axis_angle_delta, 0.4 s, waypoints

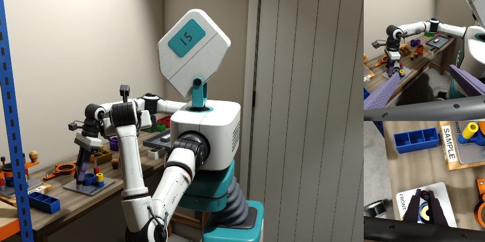R 521 107 899, 18 27 -94, 83 -55 0, 18. L 237 232 1148, 32 -83 -46, -89 -43 16, 128. Base. Camera -239 1263 1515, 27 -92 -28, -96 -29 0

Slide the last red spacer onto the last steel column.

right position: 0.0 0.0 -0.1; rotation: -0.07 0.14 -0.99 0.7; gripper: 3.0
left position: 0.0 0.1 0.0
base: 0.0 0.0 0.0
